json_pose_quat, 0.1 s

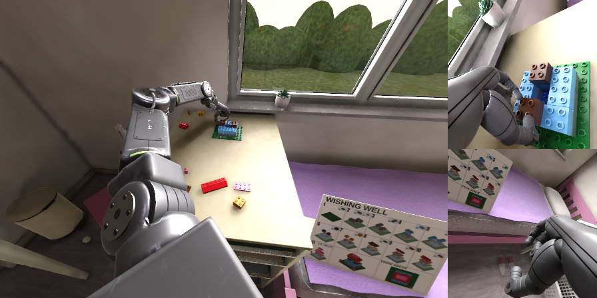R 420 -468 887, 0 0 -100, 99 14 0, 22, tips 14 15 90, 13 63 92, 5 37 62, -8 34 55, -18 33 50. L 495 647 883, -1 -1 -100, -100 1 1, 17, tips 14 -19 91, 15 -58 92, 5 -38 53, -9 -36 47, -18 -35 43. Base. Head 55 41. Camera 101 70 1300, 43 62 -66, 82 -57 0
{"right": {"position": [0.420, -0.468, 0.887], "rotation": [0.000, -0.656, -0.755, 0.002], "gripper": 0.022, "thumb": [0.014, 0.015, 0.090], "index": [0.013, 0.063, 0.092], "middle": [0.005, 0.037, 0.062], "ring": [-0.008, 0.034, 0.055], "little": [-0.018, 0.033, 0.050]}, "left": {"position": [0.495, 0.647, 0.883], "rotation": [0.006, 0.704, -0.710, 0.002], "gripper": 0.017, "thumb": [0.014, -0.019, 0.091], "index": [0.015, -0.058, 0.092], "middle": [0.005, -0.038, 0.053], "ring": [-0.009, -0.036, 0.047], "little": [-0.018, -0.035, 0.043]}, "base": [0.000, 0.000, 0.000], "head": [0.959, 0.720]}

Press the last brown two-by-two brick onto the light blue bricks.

{"right": {"middle": [0.005, 0.037, 0.061], "little": [-0.018, 0.033, 0.049]}, "left": {"position": [0.495, 0.647, 0.881], "gripper": 0.002, "thumb": [0.015, -0.027, 0.088], "index": [0.016, -0.048, 0.088]}}
